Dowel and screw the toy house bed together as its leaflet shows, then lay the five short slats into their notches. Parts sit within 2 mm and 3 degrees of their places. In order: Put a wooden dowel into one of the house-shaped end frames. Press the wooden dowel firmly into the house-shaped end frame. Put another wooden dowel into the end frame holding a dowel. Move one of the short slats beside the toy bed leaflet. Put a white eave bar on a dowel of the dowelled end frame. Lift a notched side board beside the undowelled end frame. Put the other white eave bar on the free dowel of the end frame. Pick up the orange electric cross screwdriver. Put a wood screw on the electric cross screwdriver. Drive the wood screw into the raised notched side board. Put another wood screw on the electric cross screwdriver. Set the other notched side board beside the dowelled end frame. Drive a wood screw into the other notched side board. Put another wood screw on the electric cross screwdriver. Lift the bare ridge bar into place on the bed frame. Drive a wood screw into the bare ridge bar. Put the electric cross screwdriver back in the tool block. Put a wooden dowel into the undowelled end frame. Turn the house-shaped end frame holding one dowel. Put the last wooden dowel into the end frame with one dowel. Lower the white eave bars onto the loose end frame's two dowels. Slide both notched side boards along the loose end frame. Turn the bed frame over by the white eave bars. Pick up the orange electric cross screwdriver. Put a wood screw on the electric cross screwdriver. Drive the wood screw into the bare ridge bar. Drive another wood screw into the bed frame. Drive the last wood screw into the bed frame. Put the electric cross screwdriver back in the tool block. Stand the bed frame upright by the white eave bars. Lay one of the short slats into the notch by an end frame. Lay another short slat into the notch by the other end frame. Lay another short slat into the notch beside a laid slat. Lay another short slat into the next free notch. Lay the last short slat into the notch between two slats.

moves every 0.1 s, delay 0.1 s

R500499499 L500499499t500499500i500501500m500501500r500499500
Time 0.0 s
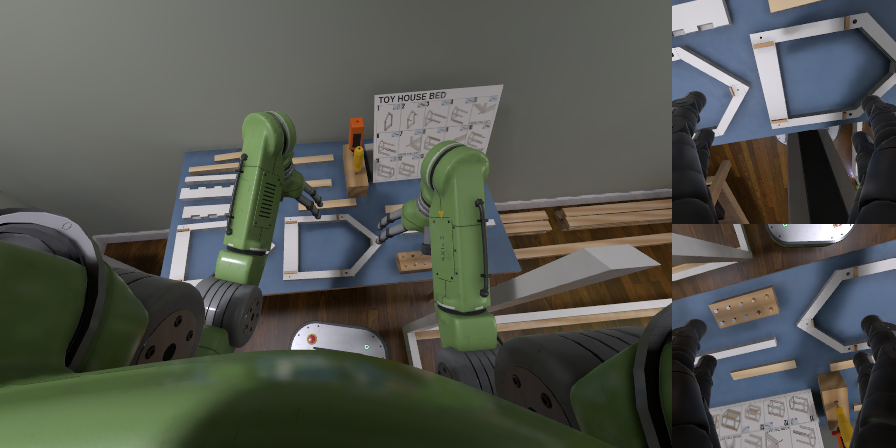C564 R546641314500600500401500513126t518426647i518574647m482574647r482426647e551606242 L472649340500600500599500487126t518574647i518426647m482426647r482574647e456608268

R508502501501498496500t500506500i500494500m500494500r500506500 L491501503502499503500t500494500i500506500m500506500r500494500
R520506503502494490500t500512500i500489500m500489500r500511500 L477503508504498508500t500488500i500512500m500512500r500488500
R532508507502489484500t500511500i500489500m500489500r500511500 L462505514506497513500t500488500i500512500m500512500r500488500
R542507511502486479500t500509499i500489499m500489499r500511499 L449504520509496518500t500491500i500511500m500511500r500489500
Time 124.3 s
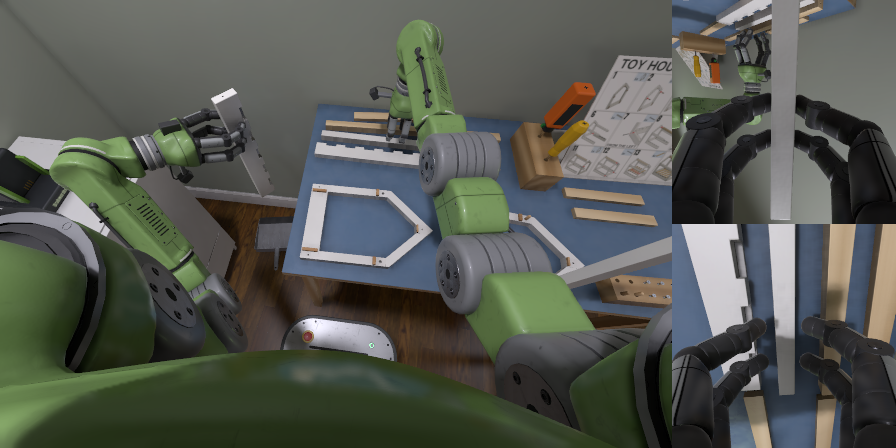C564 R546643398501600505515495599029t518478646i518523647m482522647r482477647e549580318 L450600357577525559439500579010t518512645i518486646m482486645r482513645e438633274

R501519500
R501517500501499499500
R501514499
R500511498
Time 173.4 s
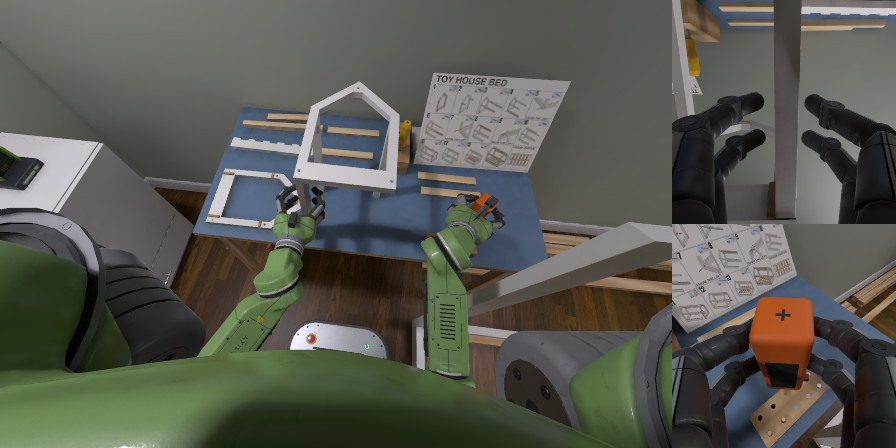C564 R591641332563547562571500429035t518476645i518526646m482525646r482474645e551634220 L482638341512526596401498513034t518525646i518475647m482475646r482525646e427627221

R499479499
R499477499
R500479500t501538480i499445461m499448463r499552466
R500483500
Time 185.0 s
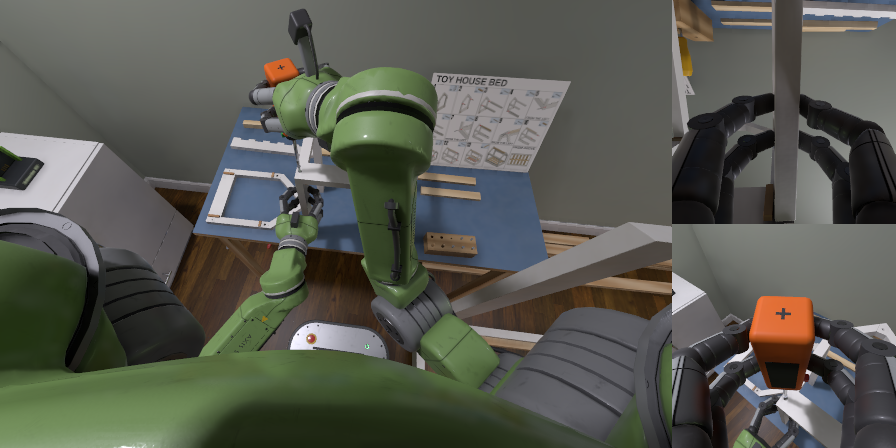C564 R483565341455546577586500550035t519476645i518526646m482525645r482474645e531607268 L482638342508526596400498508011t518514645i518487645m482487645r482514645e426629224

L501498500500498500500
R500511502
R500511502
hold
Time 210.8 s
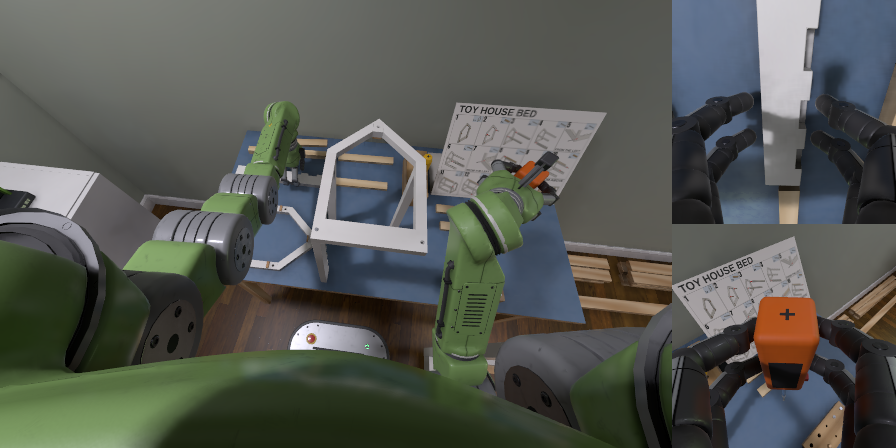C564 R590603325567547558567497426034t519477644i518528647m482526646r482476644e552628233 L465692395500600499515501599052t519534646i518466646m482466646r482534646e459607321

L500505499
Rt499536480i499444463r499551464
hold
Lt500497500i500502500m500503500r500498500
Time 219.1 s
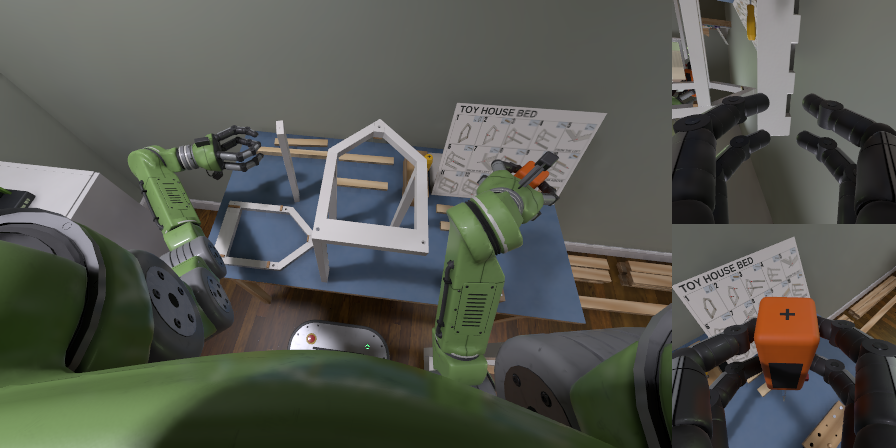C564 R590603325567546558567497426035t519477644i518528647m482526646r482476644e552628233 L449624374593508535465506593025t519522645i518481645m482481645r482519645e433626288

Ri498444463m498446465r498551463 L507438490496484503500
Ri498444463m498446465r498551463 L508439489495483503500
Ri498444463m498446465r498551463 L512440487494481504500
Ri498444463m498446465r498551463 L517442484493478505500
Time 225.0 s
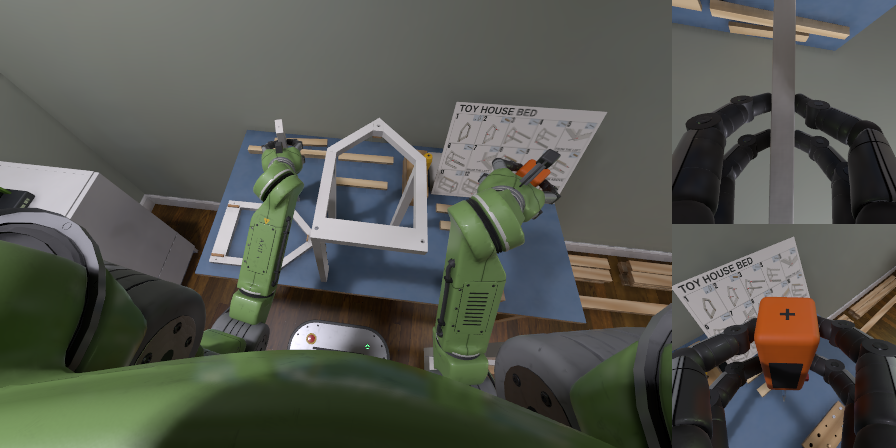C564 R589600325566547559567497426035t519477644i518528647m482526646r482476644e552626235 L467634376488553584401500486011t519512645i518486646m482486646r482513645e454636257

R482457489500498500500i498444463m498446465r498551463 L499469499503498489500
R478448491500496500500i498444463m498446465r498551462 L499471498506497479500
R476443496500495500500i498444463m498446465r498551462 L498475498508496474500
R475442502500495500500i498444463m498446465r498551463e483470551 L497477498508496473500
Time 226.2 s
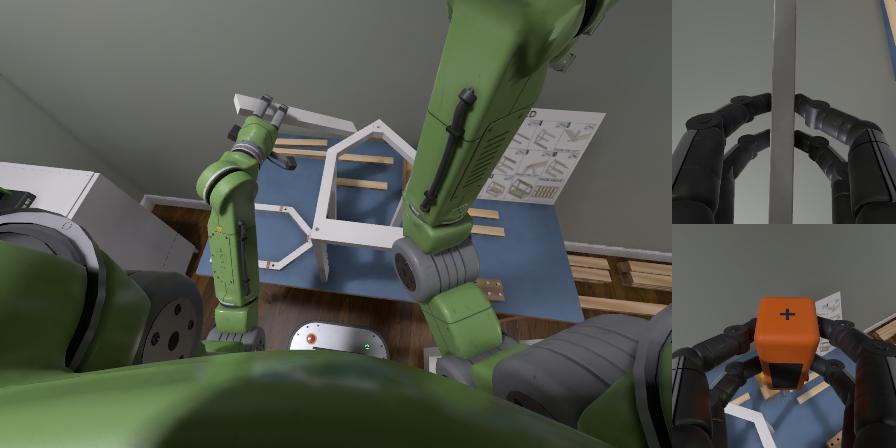C564 R562543350552548571581497442035t519478644i518528647m482526646r482476644e536587285 L465601374515519597458590489011t519512645i518486646m482486646r482513645e454636252

R488480552502495499500i498444463m498446465r498551463 L498465495508497475500
R490485549502496499500i498444463m498446465r498551462 L498465494508497477500
R492489542i498444463m498446465r498551462 L498466495507497480500
R494492533502498500500i498444463m498446465r498551463 L499470495505498484500
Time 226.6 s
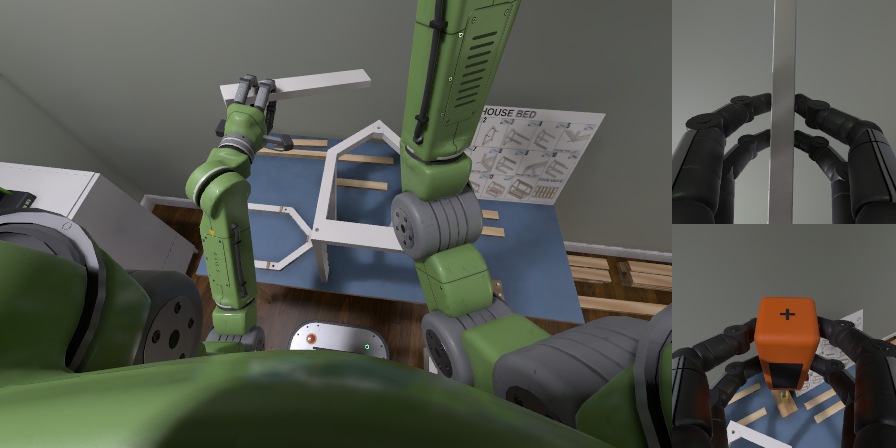C564 R558537372549547573584497446035t519478644i518528647m482526646r482476644e535578295 L464587372514504599492600497011t518512645i518486646m482486646r482513645e454636253

R497495518i498444463m498446465r498551463 L499481496503499491500
R499498505i498444463m498446465r498551463
Ri498444463m498446465r498551462 L500498498
Ri498444463m498446465r498551462 L501498498
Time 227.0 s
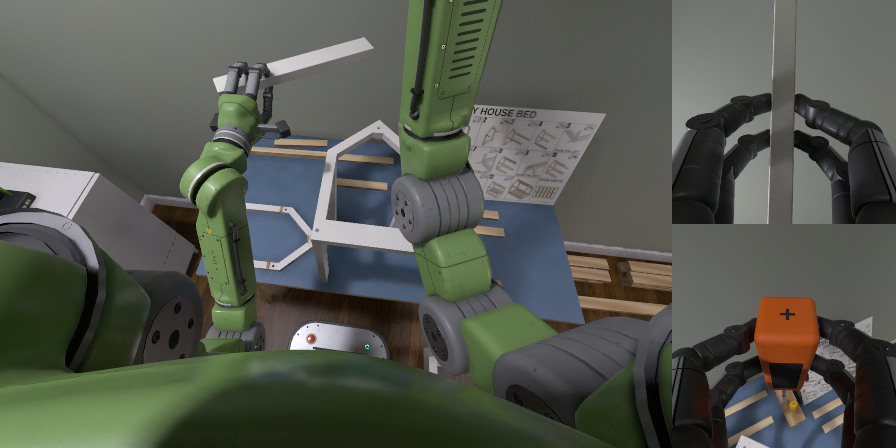C564 R557536377548546574584498446035t519478644i518528647m482526646r482476644e535576297 L464582372514500599500600500011t518512645i518486646m482486646r482513645e454635254

Ri498444463m498446465r498551462
Ri498444463m498446465r498551463
Ri498444463m498446465r498551463
Ri498444463m497446465r498551462 L501500499
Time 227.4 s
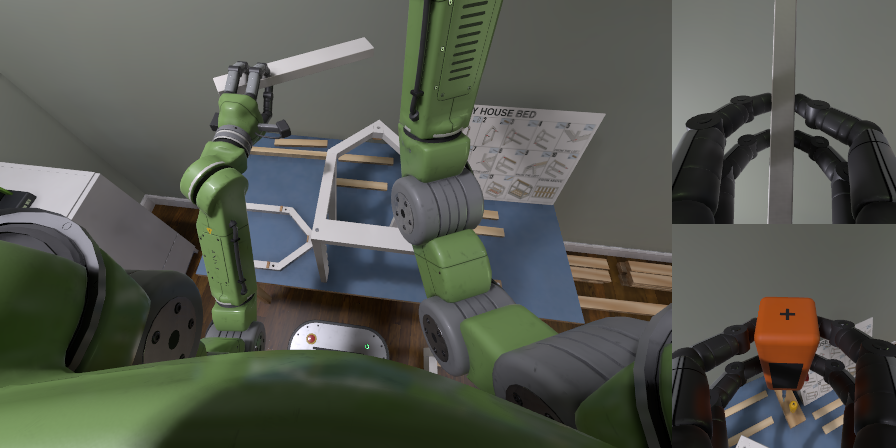C564 R557536377548546575585498447035t519478644i518528647m482526646r482476644e535576298 L464582372514500599500600500011t518512645i518486646m482486646r482513645e454635254

Ri498444463m497446465r498551462 Lt500464475
Ri498444463m497446465r498551462
Ri498444463m497446465r498551462
Ri498444463m497446465r498551462
Ri498444463m497446465r498551462 B498497500
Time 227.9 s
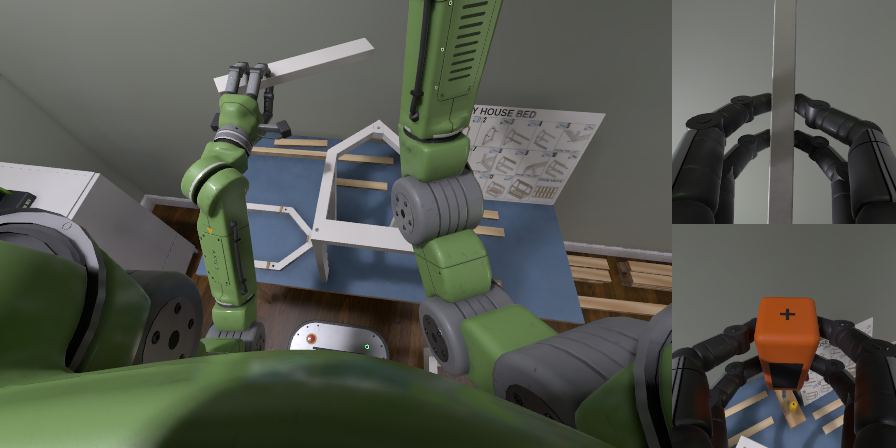C564 R557536377548546575585498447035t519478644i518528647m482526646r482476644e535577298 L464582372514500599500600500011t519512645i518486646m482486646r482513645e454635254

Ri498444463m497446465r498551462 B492490500
R502498497i498444463m497446465r498551462 B484480500
Ri498444463m497446465r498551462 B475469500
Ri498444463m497446465r498551462 B469460500
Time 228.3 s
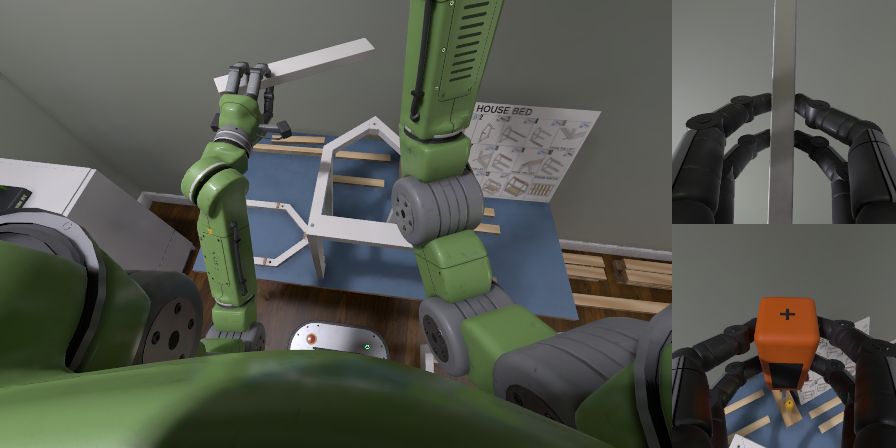C564 R557536376549546574585497447035t519478644i518528647m482526646r482476644e536576296 L465583371514501599501600499011t519512645i518486646m482486646r482513645e454635253

Ri497444463m497446465r498551462 B464455501
Ri497444463m497446465r498551462 B462452501
Ri497444463m497446465r498551462 B462452500
Ri497444463m497446465r498551462 B465456500
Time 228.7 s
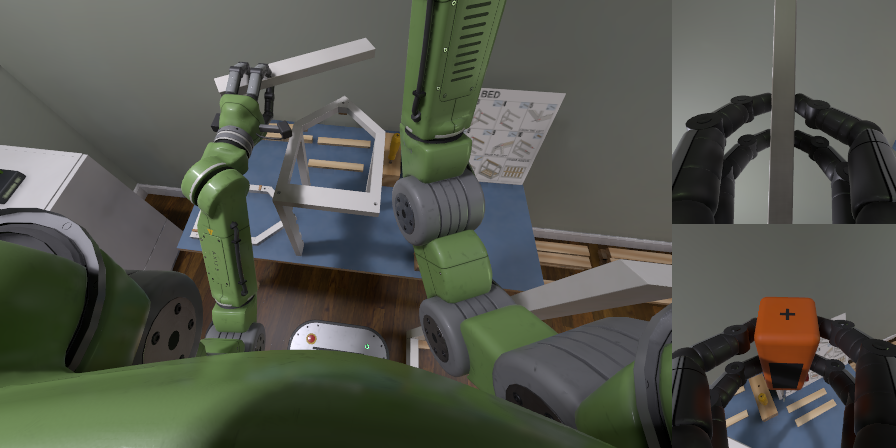C564 R557536377548546575585498447035t519478644i518528647m482526646r482476644e533577301 L464582372514500599500600500011t519512645i518486646m482486646r482513645e451635257

Ri497444463m497446465r498551462 B469462501
Ri497444463m497446465r498551462 B475469501
Ri497444463m497446465r498551462 B483478500
Ri497444463m497446465r498551462 B492489500
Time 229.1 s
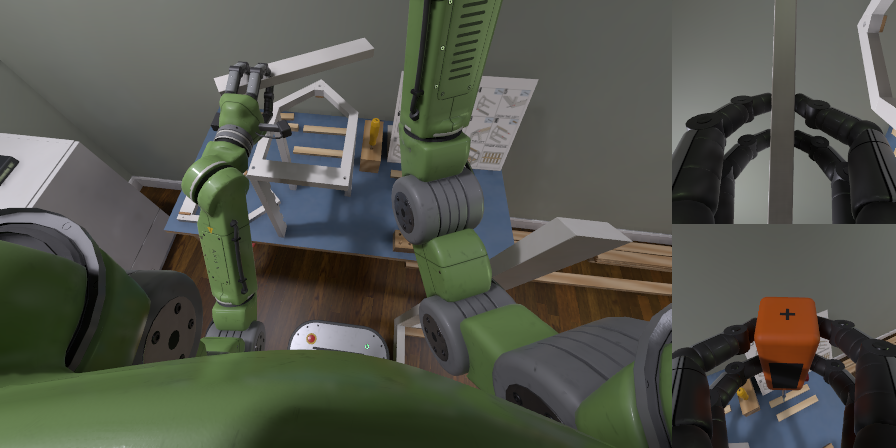C564 R556536377548546575585498447035t519478644i518528647m482526646r482476644e534577299 L464582373513500599500600500011t519512645i518486646m482486646r482513645e452635256

Ri497444463m497446465r498551462
Ri497444463m497446465r498551462
Ri497444463m497446465r498551462
Ri497444463m497446465r498551462
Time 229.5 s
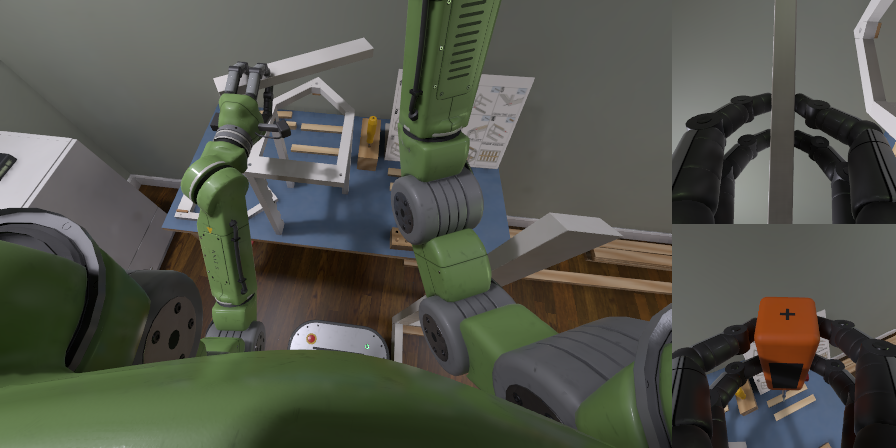C564 R556536377548546575585498447035t519478644i518528647m482526646r482476644e535576297 L464583372513501599500600499011t519512645i518486646m482486646r482513645e454635254

R503497493500500500500i497444463m497446465r498551462
Ri497444463m497446465r498551462
Ri497444463m497446465r498551462
R500499500i497444463m497446465r498551462 L500499500
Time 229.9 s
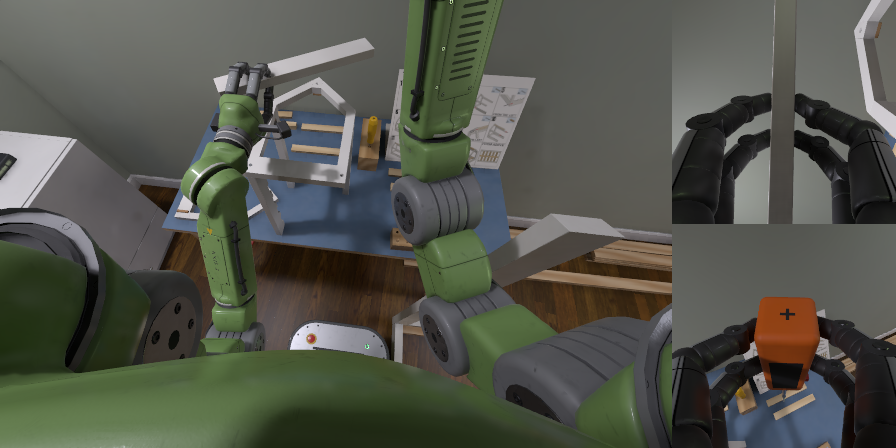C564 R557536377548546575585498447035t519478644i518528647m482526646r482476644e535576298 L464582372514500599500600500011t519512645i518486646m482486646r482513645e453635254

Ri497444463m497446465r498551462
Ri497444463m497446465r498551462
R504488497i497444463m497446465r498551462 L505490497501499500500
R511473495i497444463m497446465r498551462 L513476493501498501500
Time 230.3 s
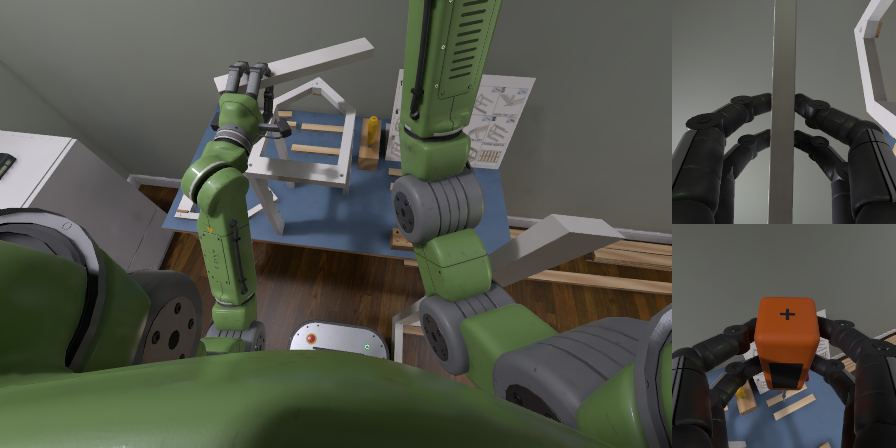C564 R557536377548546574585497447035t519478644i518528647m482526646r482476644e536576297 L464582372513501599500600499011t519512645i518486646m482486646r482513645e454635254

R517458494i497444463m497446465r498551462 L521465485501497503500
R521449494i497444463m497446465r498551462 L527460476501496504500
R523443494i497444463m497446465r498551462e507473507 L529465464501495505500i499551456m499551455r499451459e509490510
R523442495i497444463m497446465r498551462 L527474454501494507500
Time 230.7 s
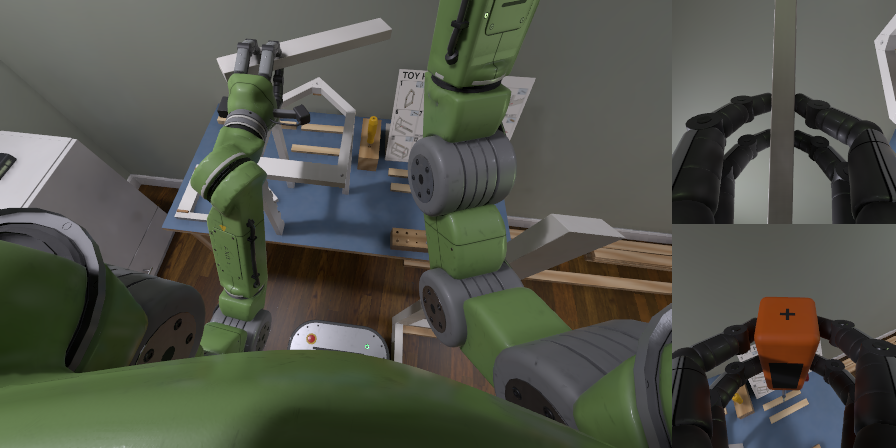C564 R565515376549546574585497447035t519478644i518528647m482526646r482476644e539558302 L475567362507500600494600501011t519512645i518486646m482486646r482513645e456632262

R523440495i497444463m497446465r498551462 L524485446500494509500
R522440494i497444463m497446465r498551462 L522495443499495510500
R521443494i497444463m497446465r498551462 L520503442498496511500
R520447494i497444463m497446465r498551462 L518512443496496513500
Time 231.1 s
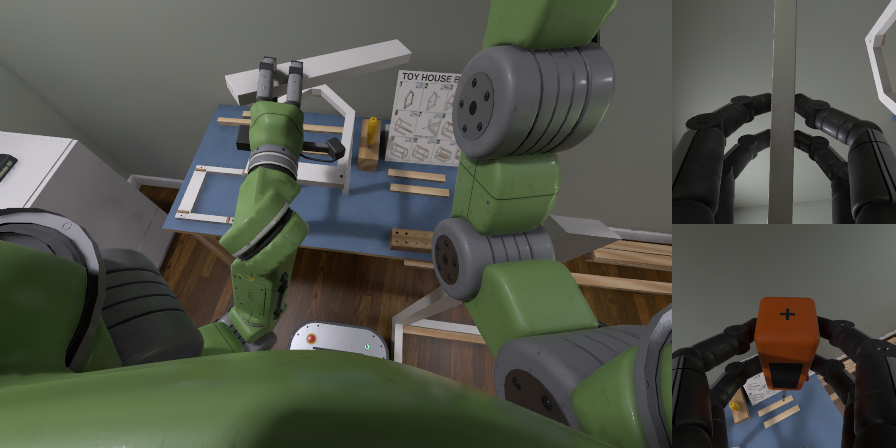C564 R575491374548547574584497447035t519478644i518528647m482526646r482476644e546534303 L484564339499501600479598499011t519512645i518486646m482486646r482513645e457632256

R517454496i497444463m497446465r498551462 L517519446495497516500
R514461497i497444463m497446465r498551462 L517525449494498519500
R509475497i497444463m497446465r498551462 L517531453493500522500
Ri497444463m497446465r498551462 L516537457491502525500
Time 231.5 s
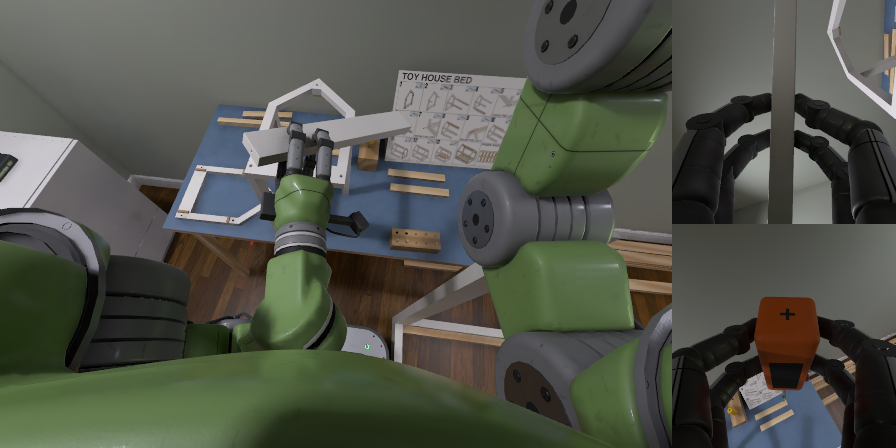C564 R581475373548547574584497447035t519478644i518528647m482526646r482476644e550519301 L490573319495507600458590491011t519512645i518486646m482486646r482513645e453633254

R499498499i497444463m497446465r498551462 L515542466490503527500
Ri497444463m497446465r498551462 L514544477489505528500
Ri497444463m497446465r498551462 L513544487489507529500
Ri497444463m497446465r498551462 L513544495488508529500
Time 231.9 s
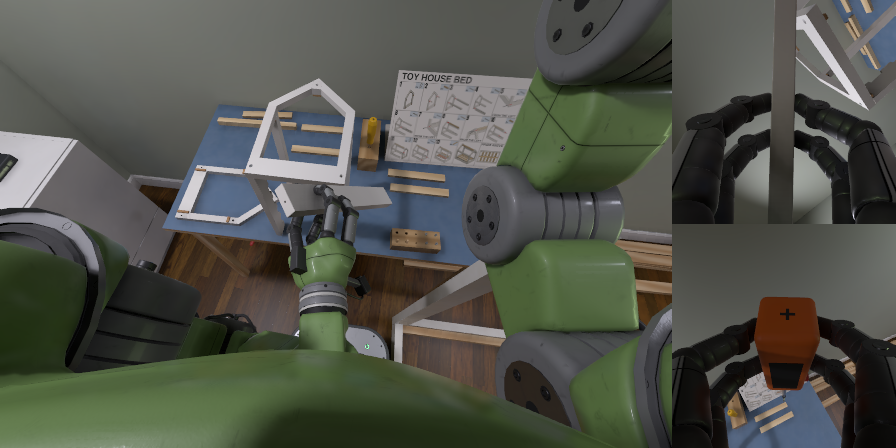C564 R581474374548546574585497447035t519478644i518528647m482526646r482476644e551518301 L497593306497521598422560485011t519512645i518486646m482486646r482513645e446635256

Ri497444463m497446465r498551462 L512544504488509528500
Ri497444463m497446465r498551462 L511543512489511526500
Ri497444463m497446465r498551462 L511543520489512526500
Ri497444463m497446465r498551462 L511543527489512526500
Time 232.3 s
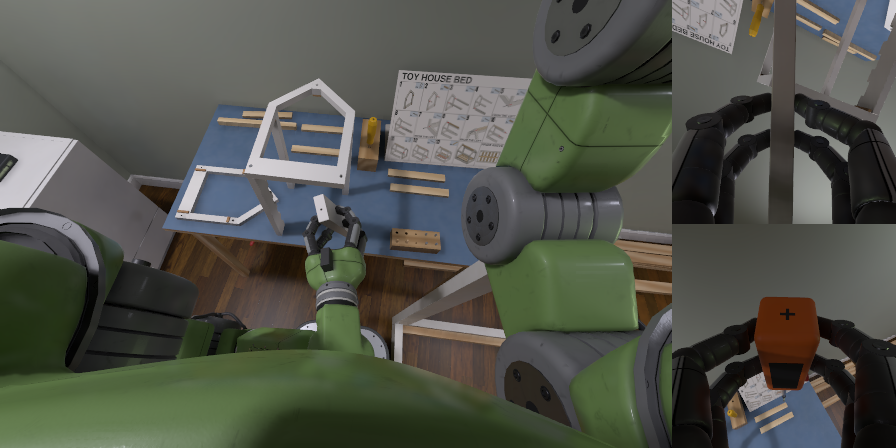C564 R581474374548546574585497447035t519478644i518528647m482526646r482476644e551518301 L502613311499535594403521491011t519512645i518486646m482487646r482513645e440635255

Ri497444463m497446465r498551462 L511542533490512524500
Ri497444463m497446465r498551462 L510540538491511521500
Ri497444463m497446465r498551462 L509534538493510517500
Ri497444463m497446465r498551462 L508528535494508514500
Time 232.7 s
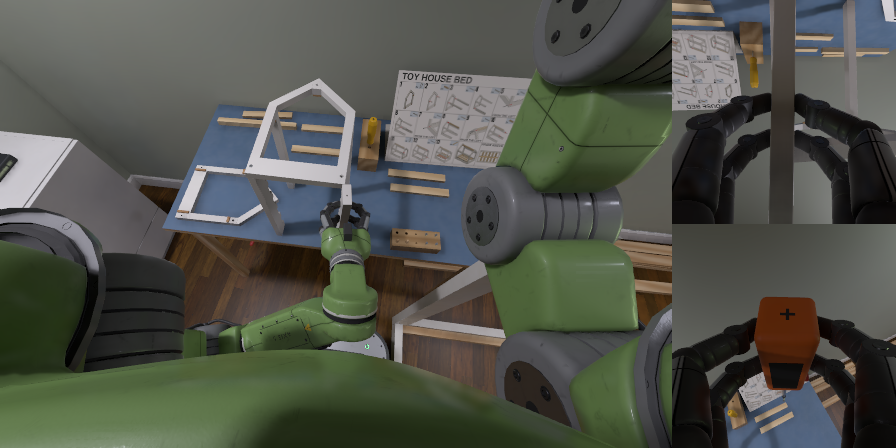C564 R581474374548546574585497447035t519478644i518528647m482526646r482476644e551518301 L506629325499546589400491504011t519512645i518486646m482487646r482513645e440635251

Ri497444463m497446465r498551462 L506521529496507510500
Ri497444463m497446465r498551462 L504516523497505507500
Ri497444463m497446465r498551462 L502509514499503504500i499552455m499551454r499451459
Ri497444463m497446465r498551462
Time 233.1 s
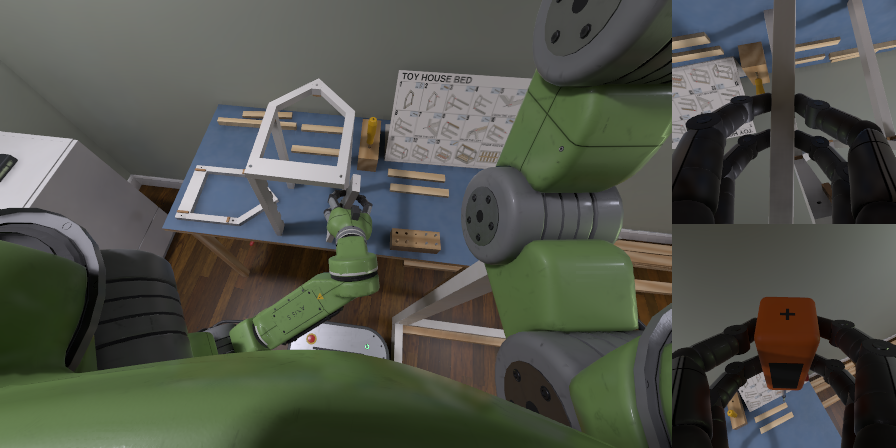C564 R581475374548546574585497447035t519478644i518528647m482526646r482476644e551518300 L508638337499552585403478513011t519512645i518486646m482487646r482513645e445636250

Ri497444463m497446465r498551462
Ri497444463m497446465r498551462
Ri497444463m497446465r498551462
Ri497444463m497446465r498551462
Ri497444463m497446465r498551462
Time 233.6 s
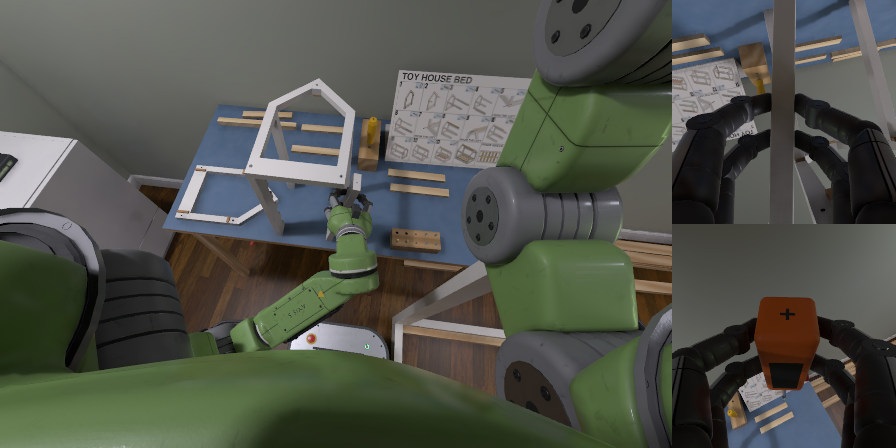C564 R581474374548546574585497447035t519478644i518528647m482526646r482476644e551518300 L509638337500552586404478514011t519512645i518486646m482487646r482513645e446636250

Ri497444463m497446465r498551462 L500499499
R499498497i497444463m497446465r498551462
Ri497444463m497446465r498551462
Ri497444463m497446465r498551462
Ri497444463m497446465r498551462
Ri497444463m497446465r498551462 L497499499
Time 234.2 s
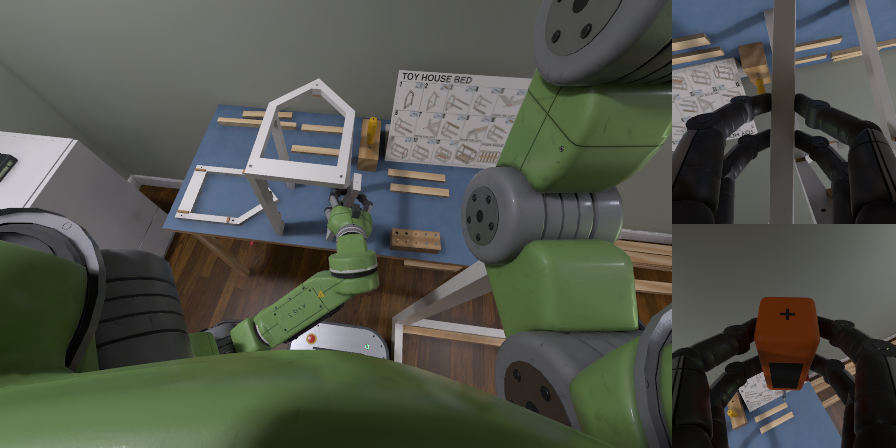C564 R581474373548546574585497447035t519478644i518528647m482526646r482476644e551518300 L509638337500552586404478514011t519512645i518486646m482487646r482513645e446636250

Ri497444463m497446465r498551462 L490499500500501501500
Ri497444463m497446465r498551462 L484500500
Ri497444463m497446465r498551462 L481500500501501499500
Ri497444463m497446465r498551462 L484499500501501498500
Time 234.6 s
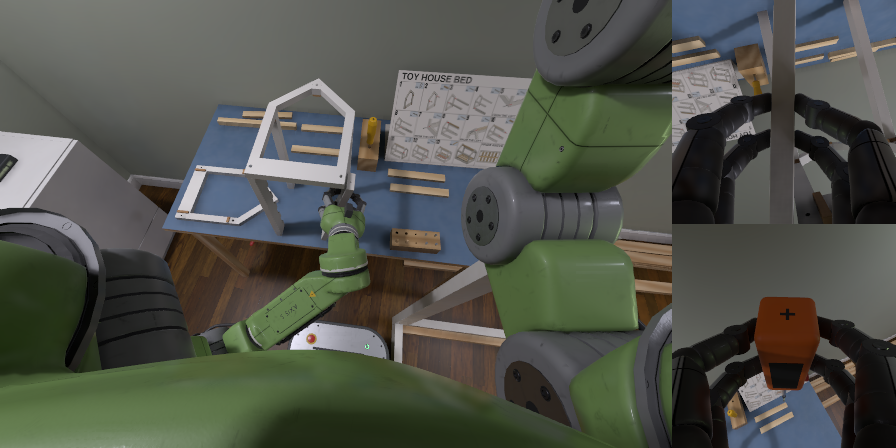C564 R581474373548546574585497447035t519478644i518528647m482526646r482476644e551518300 L504639338501552586404477515011t519512645i518486646m482487646r482513645e443635248

Ri497444463m497446465r498551462 L493497499500500495500
Ri497444463m497446465r498551462 L501496498499499492500
Ri497444463m497446465r498551462 L505497498499500491500
Ri497444463m497446465r498551462 L505497499499500492500
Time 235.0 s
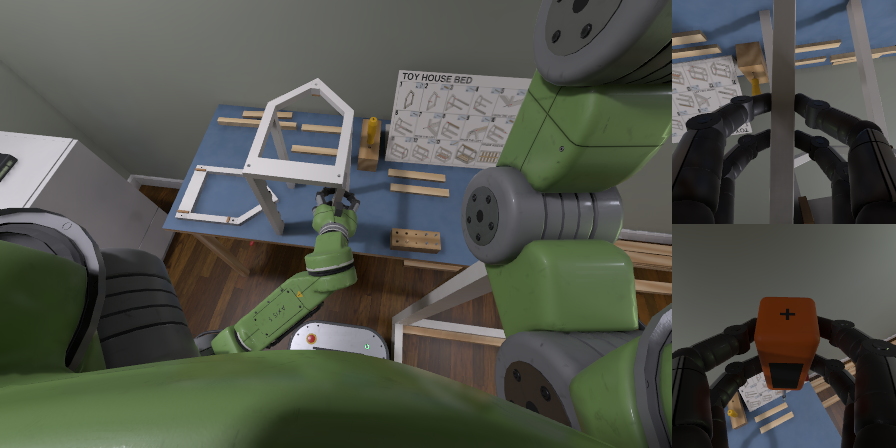C564 R581474373548546574585497447035t519478644i518528647m482526646r482476644e551518300 L502638338506552585402486515011t519512645i518486646m482487646r482513645e440635245

Ri497444463m497446465r498551462 L504497498500500493500
Ri497444463m497446465r498551462 L503498498500500493500
Ri497444463m497446465r498551462 L502499497500500495500
Ri497444463m497446465r498551462 L501500497500500496500
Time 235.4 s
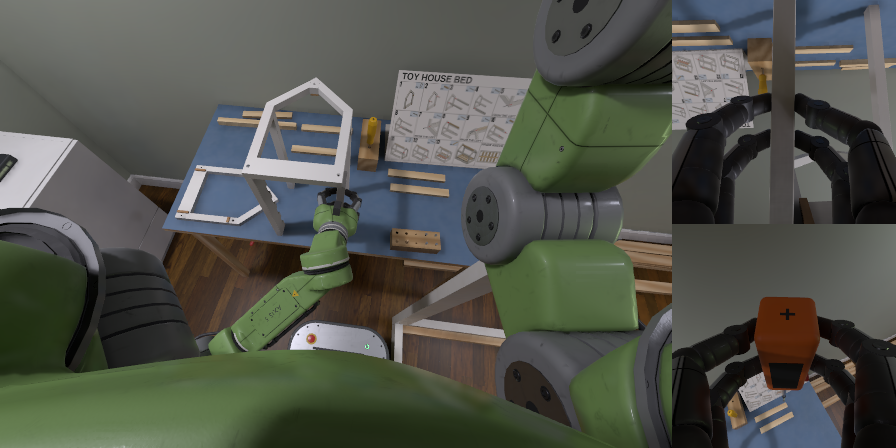C564 R581474373548546574585497447035t519478644i518528647m482526646r482476644e551518300 L504638338511552584401497515011t519512645i518486646m482487646r482513645e439634244

Ri497444463m497446465r498551462 L501501498
Ri497444463m497446465r498551462 L500502499
Ri497444463m497446465r498551462 L500501499
Ri497444463m497446465r498551462
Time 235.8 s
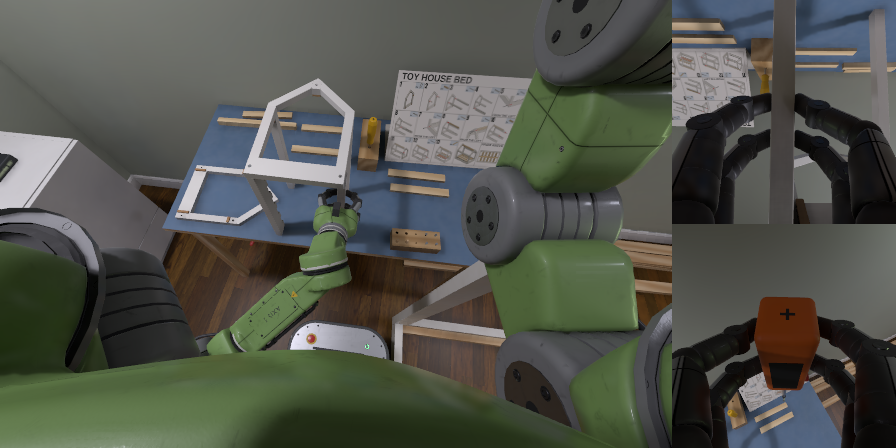C564 R581474373548546574585497447035t519478644i518528647m482526646r482476644e551518300 L504639338512552584401499515011t519512645i518486646m482487646r482513645e438634244

Ri497444463m497446465r498551462
Ri497444463m497446465r498551462
Ri497444463m497446465r498551462
Ri497444463m497446465r498551462
Ri497444463m497446465r498551462 L499499498
Ri497444463m497446465r497551462
Ri497444463m497446465r497551462
Ri497444463m497446465r497551462
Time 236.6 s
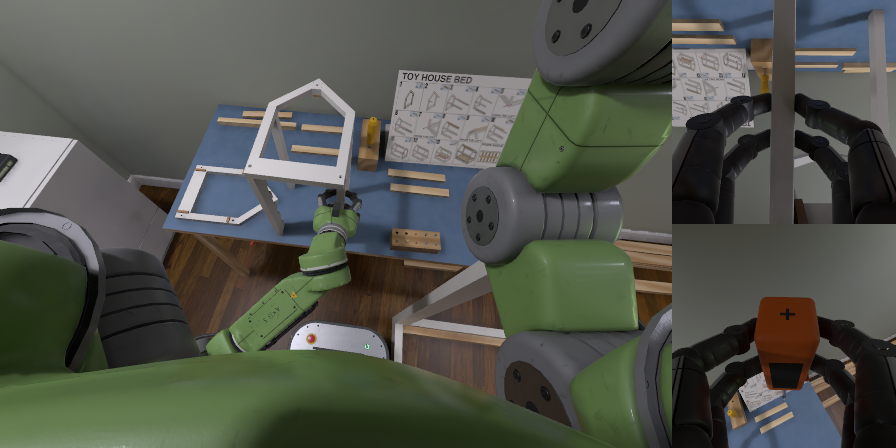C564 R581474373548546574585497447035t519478644i518528647m482526646r482476644e551518300 L504639338512552584401499515011t519512645i518486646m482487646r482513645e438634243

Ri497444463m497446465r497551462
Ri497444463m497446465r497551462
R490501501500498500500i497444463m497446465r497551462
R476505505500495500500i497444463m497446465r497551462
R461511505500492500500i497444463m497446465r497551462
R451518502500490500500i497444463m497446465r497551462
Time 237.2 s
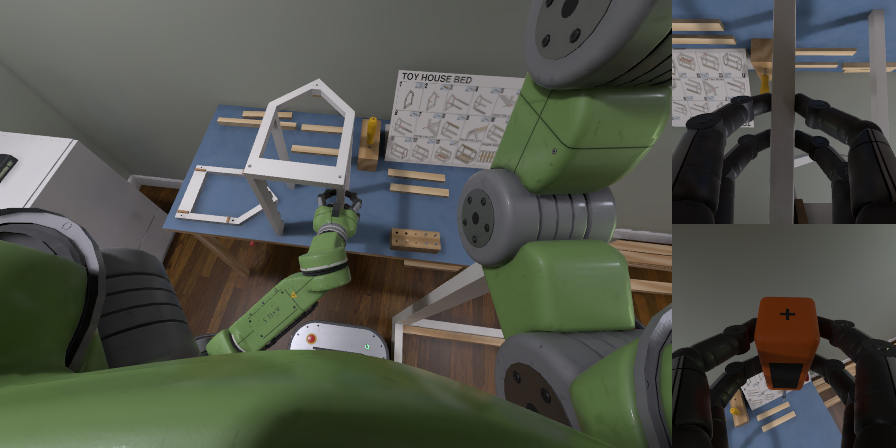C564 R574476375544546577587497451035t519478644i518528647m482526646r482476644e546520301 L504639338512552584401499515011t519512645i518486646m482487646r482513645e437634243

R447524496500489500500i497444463m497446465r497551462
R448528490500488500500i497444463m497446465r497551462
R451532486500487500500i497444463m497446465r497551462
R454534483499487501500i497444463m497446465r497551462e481538493 Le501499500
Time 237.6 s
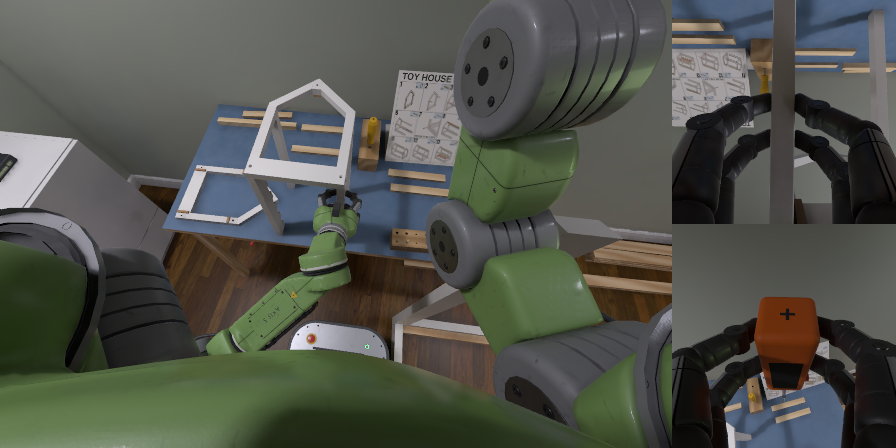C564 R552488374531545583594497467035t519478644i518528647m482526646r482476644e537535298 L504639338513552584401499515011t519512645i518486646m482487646r482513645e438634243

R456536480499487501500i497444463m497446465r497551462e482538490 Le500498500
R458537478499487500500i497444463m497446465r497551462
R460539476499487500500i497444463m497446465r497551462 Lt500464476i499552454m499551454r499451459
R462540474499487501500i497444463m497446465r497551462e489540484 Le500499500
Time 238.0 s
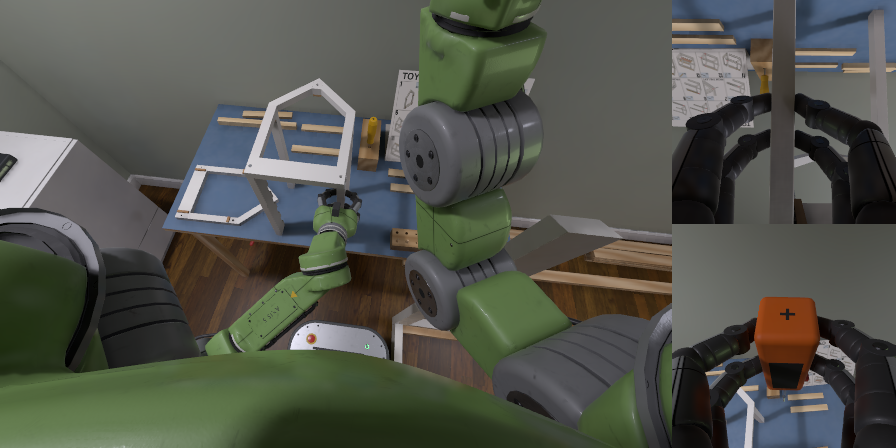C564 R535502367516545588599497483035t519478644i518528647m482526646r482476644e531548295 L504638338512552584401499515011t519512645i518486646m482487646r482513645e438634243

R465541473499487501500i497444463m497446465r497551462e490542486 Le500498500
R468542472499486500500i497444463m497446465r497551462
R470544471498485500500i497444463m497446465r497551462
R473545470498485500500i497444463m497446465r497551462e502543481 Le503504502
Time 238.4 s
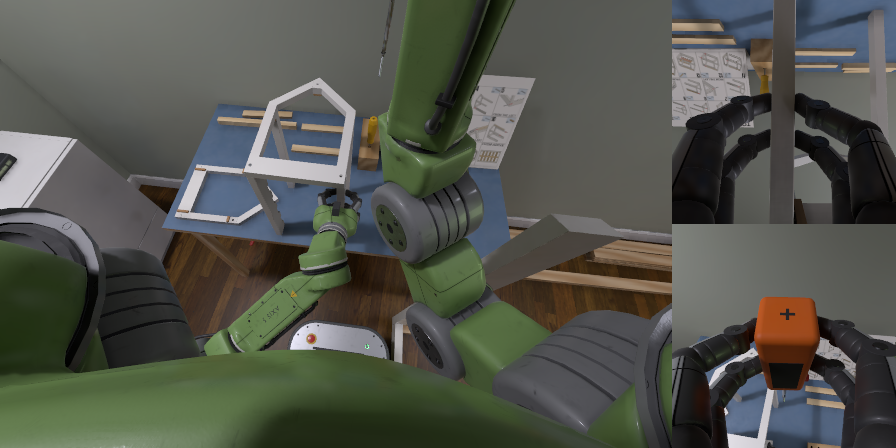C564 R517522355496545589600497506035t519478644i518528647m482526646r482476644e527571284 L504638338513552584401499515011t519512645i518486646m482487646r482513645e438633243

R477546470499484500500i497444463m497446465r497551462e505545481 Le501501501
R481547471499483500500i497444463m497446465r497551462
R486545473498483500500i497444463m497446465r497551462
R491541477498484500500i497444463m497446465r497551462
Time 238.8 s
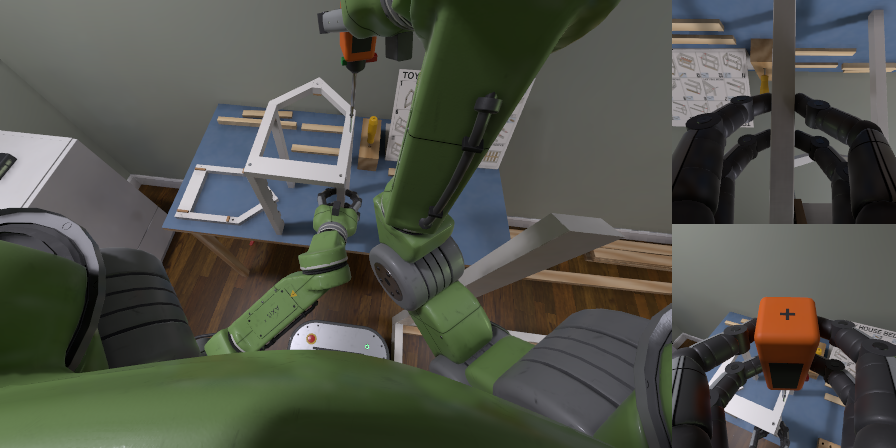C564 R507542343475545586596497529035t519478644i518528647m482526646r482476644e531591275 L504638338513552584401499515011t519512645i518486646m482487646r482513645e438633244

R495535484499488500500i497444463m497446465r497551462
R498529491499491500500i497444463m497446465r497551462
R500519496i497444463m497446465r497551462
R500507498499498500500i497444463m497446465r497551462
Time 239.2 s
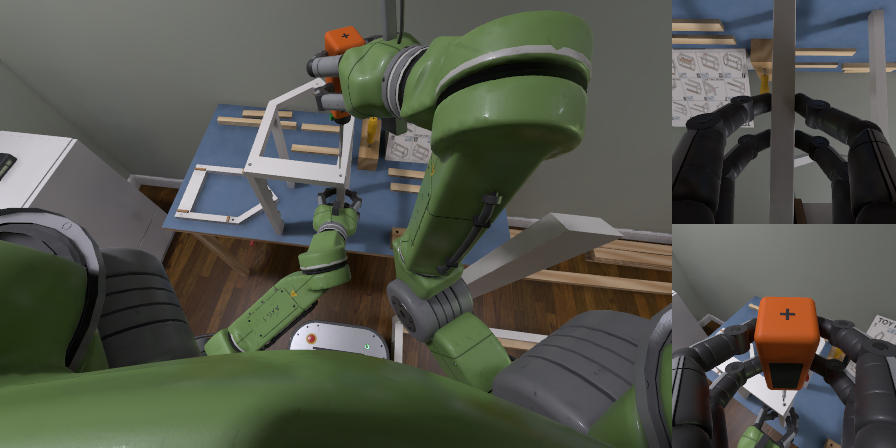C564 R504555338462545581590498544035t519478644i518528647m482526646r482476644e537601270 L504638338512552584401499515011t519512645i518486646m482487646r482513645e438633244

Ri497444463m497446465r497551462
Ri497444463m497446465r497551462
Ri497444463m497446465r497551462
Ri497444463m497446465r497551462 L500498498
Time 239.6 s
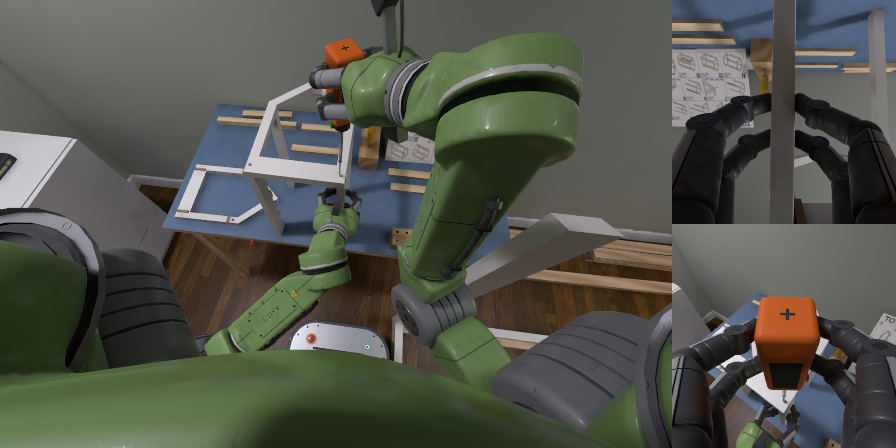C564 R504557338461546580589498545035t519478644i518528647m482526646r482476644e538602269 L504638338512552584401499515011t519512645i518486646m482487646r482513645e438633244

Ri497444463m497446465r497551462 L500496498
Ri497444463m497446465r497551462 L500496499500501499500
Ri497444463m497446465r497551462 L500496499501502499500
Ri497444463m497446465r497551462 L499497498
Ri497444463m497446465r497551462
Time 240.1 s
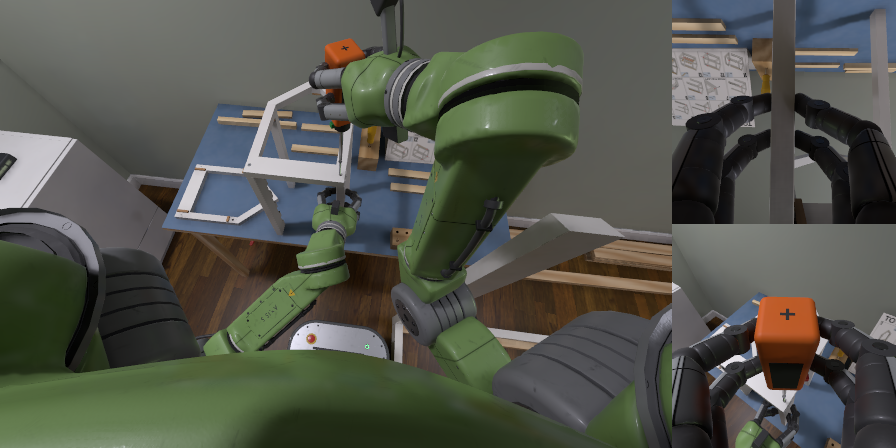C564 R504557337461546580589498545035t519478644i518528647m482526646r482476644e538602269 L504637338514552584401500517011t519512645i518486646m482487646r482513645e437632243

Ri497444463m497446465r497551462 L500500498
Ri497444463m497446465r497551462 L501501499
Ri497444463m497446465r497551462 L501501499
Ri497444463m497446465r497551462
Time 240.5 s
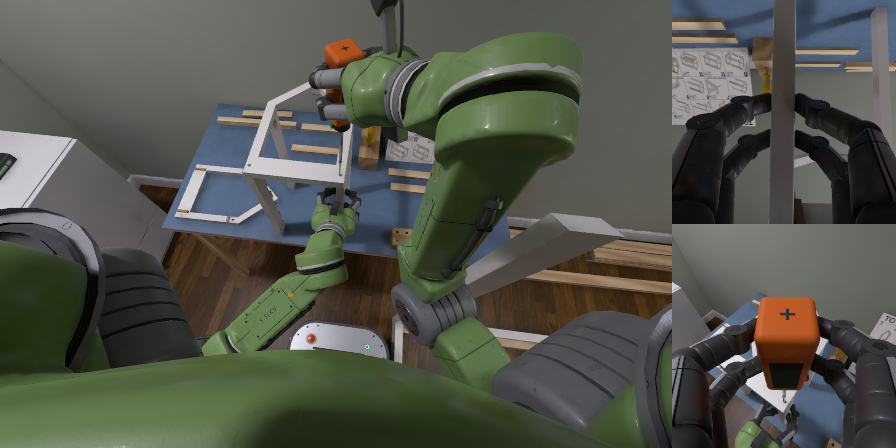C564 R504557338461546580589498545035t519478644i518528647m482526646r482476644e538602269 L504637338514552584401500517011t519512645i518486646m482487646r482513645e437632243

Ri497444463m497446465r497551462
R500499498i497444463m497446465r497551462
Ri497444463m497446465r497551462
Ri497444463m497446465r497551462 L500498498
Ri497444463m497446465r497551462 L500497498
Ri497444463m497446465r497551462 L500496497500500499500
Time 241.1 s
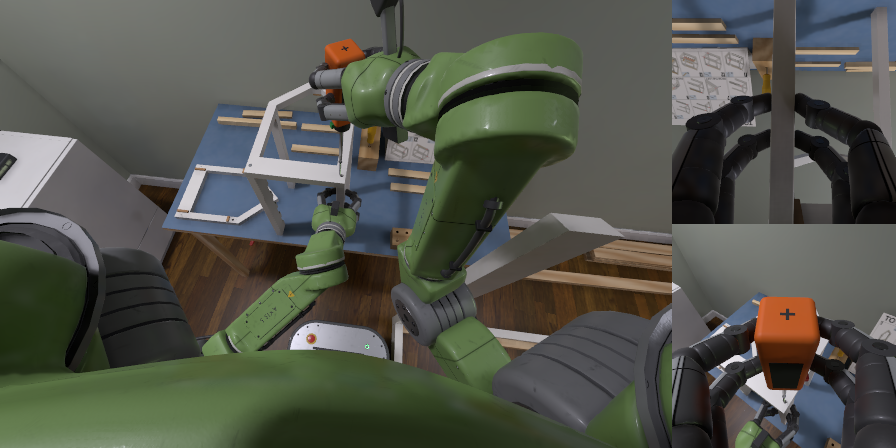C564 R504557338461546580589498545035t519478644i518528647m482526646r482476644e538602269 L504638338514552584401499517011t519512645i518486646m482487646r482513645e437632243

Ri497444463m497446465r497551462 L499497496500499499500
Ri497444463m497446465r497551462 L499498496
Ri497444463m497446465r497551462
Ri497444463m497446465r497551462 L501500498
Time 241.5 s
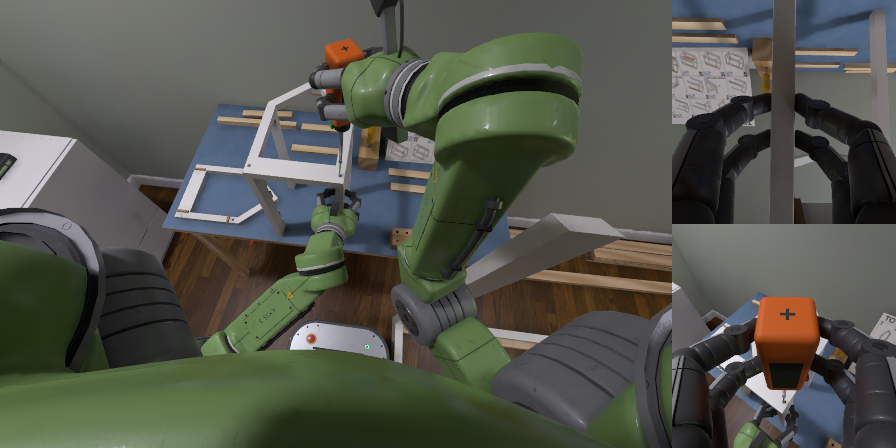C564 R504557337461546580589498545035t519478644i518528647m482526646r482476644e538602269 L504637337514552584401500516011t519512645i518486646m482487646r482513645e437632243

Ri497444463m497446465r497551462 L501501498
Ri497444463m497446465r497551462 L500501498
Ri497444463m497446465r497551462
Ri497444463m497446465r497551462
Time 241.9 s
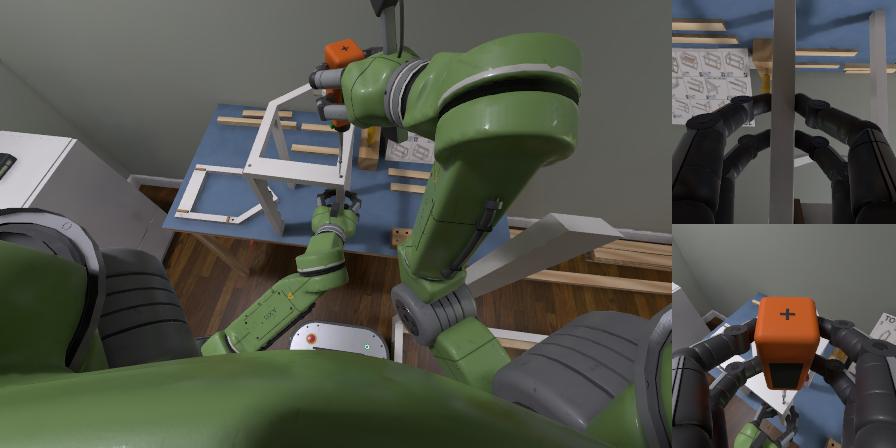C564 R504557338461546580589498545035t519478644i518528647m482526646r482476644e538602269 L504638337514552584401500516011t519512645i518486646m482487646r482513645e436632243

Ri497444463m497446465r497551462
Ri497444463m497446465r497551462
Ri497444463m497446465r497551462 L500498499
Ri497444463m497446465r497551462 L500496499
Ri497444463m497446465r497551462 L500496498
Ri497444463m497446465r497551462 L500497496
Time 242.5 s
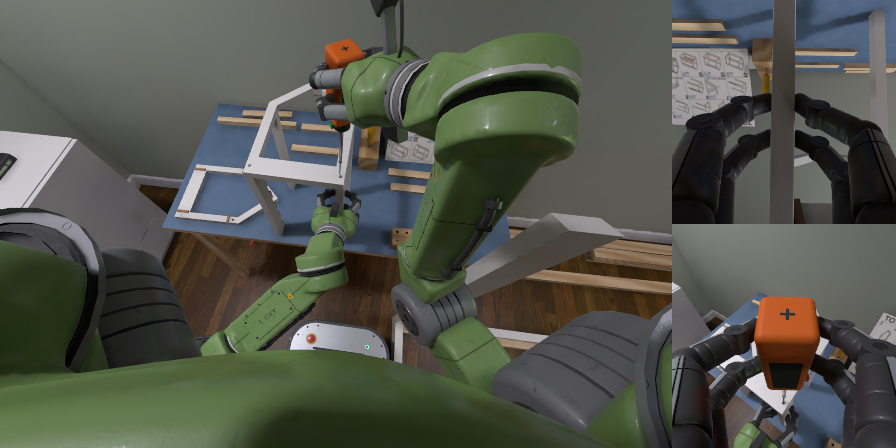C564 R504557338461546580589498545035t519478644i518528647m482526646r482476644e538602269 L504637337514552584401500516011t519512645i518486646m482487646r482513645e437632243

Ri497444463m497446465r497551462 L500498495
Ri497444463m497446465r497551462 L500498495501501500500
Ri497444463m497446465r497551462
Ri497444463m497446465r497551462
